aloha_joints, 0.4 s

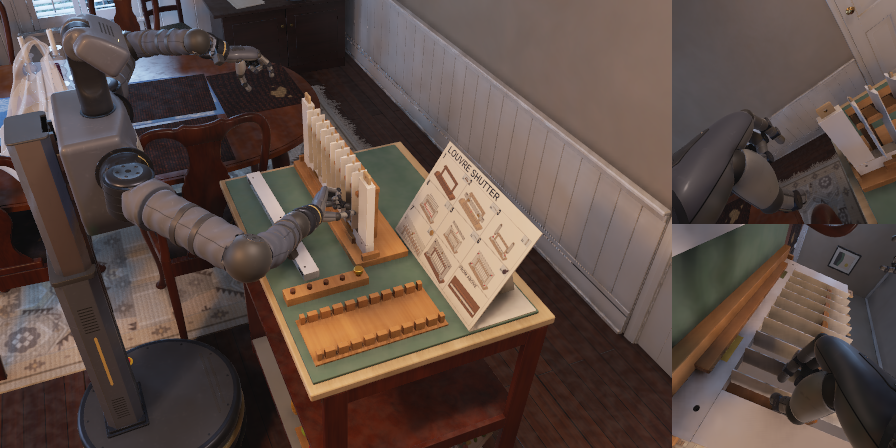R joints 84 61 -114 113 -43 -22 47, 601 -187 145, 95 -4 -32, 5 100 2, 6, tips 14 32 124, 15 62 126, 6 43 73, -10 40 64, -21 39 59. L joints 91 74 -71 131 53 -76 62, 518 285 326, 35 2 -94, -94 -5 -35, 43, tips 15 -7 124, 15 -86 125, 6 -43 74, -10 -40 66, -22 -39 59. Torso joints 732. Base. Camera 47 -1435 1191, 30 72 -63, 92 -39 -1
[1.584, 1.288, -1.243, 2.286, 0.927, -1.320, 1.083, 0.45, 0.015, -0.007, 0.124, 0.015, -0.086, 0.125, 0.006, -0.043, 0.074, -0.010, -0.040, 0.066, -0.022, -0.039, 0.059, 1.474, 1.062, -1.996, 1.972, -0.745, -0.386, 0.819, 0.06, 0.014, 0.032, 0.124, 0.015, 0.062, 0.126, 0.006, 0.043, 0.073, -0.010, 0.040, 0.064, -0.021, 0.039, 0.059, 0.732, 0.000, 0.000, 0.000]

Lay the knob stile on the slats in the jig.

[1.584, 1.287, -1.243, 2.286, 0.927, -1.321, 1.083, 0.45, 0.015, -0.007, 0.124, 0.015, -0.086, 0.125, 0.006, -0.043, 0.074, -0.010, -0.040, 0.066, -0.022, -0.039, 0.059, 1.515, 1.074, -2.046, 2.069, -0.558, -0.491, 0.765, 0.06, 0.015, 0.032, 0.124, 0.015, 0.061, 0.126, 0.006, 0.044, 0.073, -0.010, 0.040, 0.066, -0.021, 0.039, 0.059, 0.732, 0.000, 0.000, 0.000]
